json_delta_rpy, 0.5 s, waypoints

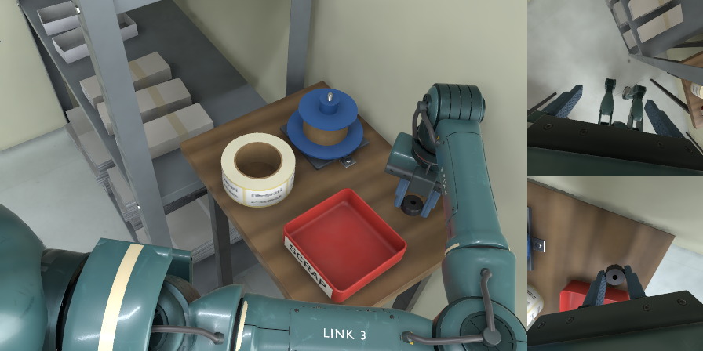R 369 -531 47, 0 0 -100, -30 -95 0, 33. L 388 152 268, 0 0 -100, 0 -100 0, 110. Base. Camera -138 -362 712, 62 9 -78, 15 -99 1

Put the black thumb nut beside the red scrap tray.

{"right": {"position": {"x": -14.2, "y": -13.3, "z": -29.4}, "rotation": {"roll": 0.0, "pitch": 0.1, "yaw": -1.8}, "grip": 0.01}, "left": {"position": {"x": 0.0, "y": 0.1, "z": 0.0}}, "base": {"forward": -0.1, "left": 0.2, "turn_left": 0.0}}
